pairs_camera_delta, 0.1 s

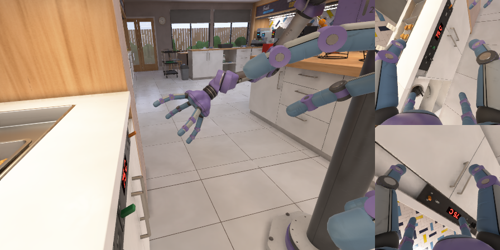R -55 -8 770, -76 65 -3, 30 31 -90, 195, tips 0 -110 179, 109 0 179, 0 109 179, -109 0 179. L 146 21 214, -70 49 52, 32 -43 84, 195, tips 0 110 179, 110 0 179, 0 -110 179, -110 0 179. Camera 1144, -4 -91 -41

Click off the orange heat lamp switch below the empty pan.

R: position x=-12 y=+28 z=-16 rotation rx=+5.0 ry=+4.0 rz=-6.3 thumb thumb_x=+0 thumb_y=+0 thumb_z=+0 index index_x=+0 index_y=+0 index_z=+0 middle middle_x=+0 middle_y=+0 middle_z=+0 ring ring_x=+0 ring_y=+0 ring_z=+0 | L: position x=+0 y=+0 z=+0 rotation rx=+0.1 ry=+0.0 rz=+0.0
